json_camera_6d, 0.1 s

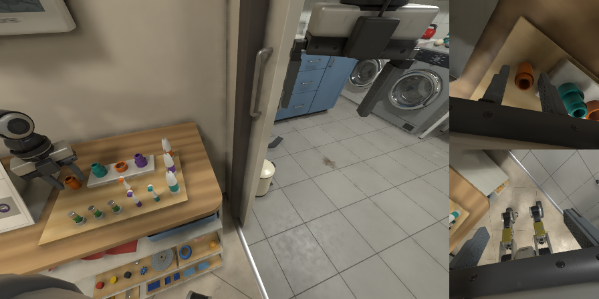R 162 -75 268, 0 71 70, 98 15 -15, 110. L -467 95 501, 0 71 70, 74 -47 47, 43. Base. Camera 1302, 0 -71 -70
{"right": {"position": [0.162, -0.075, 0.268], "rotation": [0.216, -0.683, 0.697, 0.976, 0.152, -0.154], "gripper": 0.110}, "left": {"position": [-0.467, 0.095, 0.501], "rotation": [-0.668, -0.522, 0.531, 0.744, -0.469, 0.475], "gripper": 0.043}, "base": [0.000, 0.000, 0.000]}

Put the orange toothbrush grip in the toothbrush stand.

{"right": {"position": [0.162, -0.075, 0.268], "rotation": [0.216, -0.683, 0.697, 0.976, 0.151, -0.154], "gripper": 0.110}, "left": {"position": [-0.467, 0.095, 0.501], "rotation": [-0.668, -0.522, 0.531, 0.744, -0.470, 0.475], "gripper": 0.004}, "base": [0.000, 0.000, 0.000]}
